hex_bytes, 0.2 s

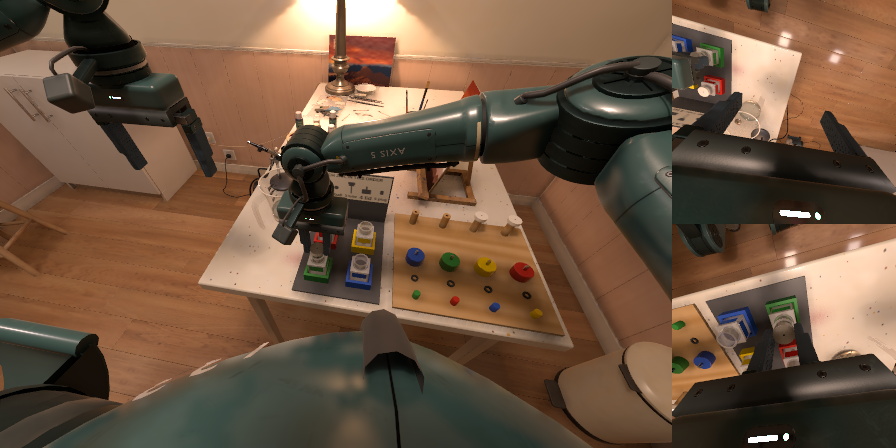R -37 395 297, 0 100 0, -98 0 17, 28. L -252 222 327, 0 100 0, -99 0 16, 110. Base. Camera 492, 0 74 67, 100 0 0

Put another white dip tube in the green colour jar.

8077FD850800800800C72800800800800800800000800800800
